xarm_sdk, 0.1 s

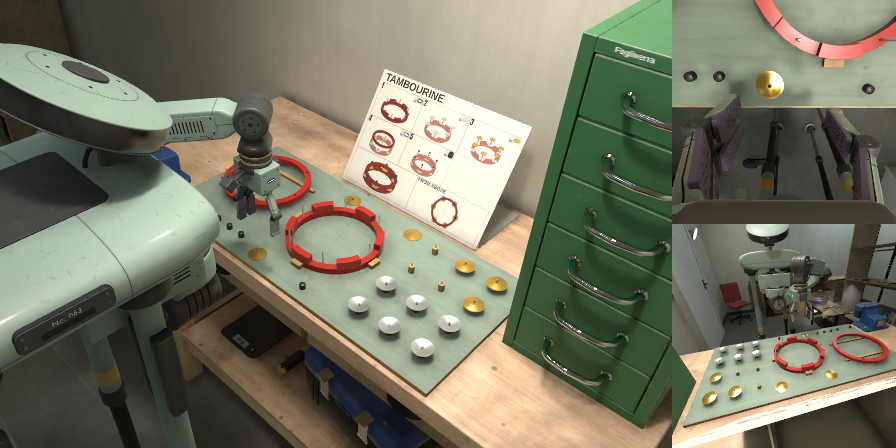R 480 84 123, 0 1 -100, 0 -100 -1, 80. Base. Camera -160 -754 929, 57 55 -62, 70 -71 1
arm.set_servo_cartesian([480.0, 83.8, 123.2, -179.4, 0.0, 0.2])
arm.set_gripper_position(565)
base.move(0.0, 0.0, 0.0)

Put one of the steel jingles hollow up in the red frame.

arm.set_servo_cartesian([483.9, 31.4, 121.2, -180.1, 0.0, 0.2])
arm.set_gripper_position(380)
base.move(-0.1, 0.0, 0.0)
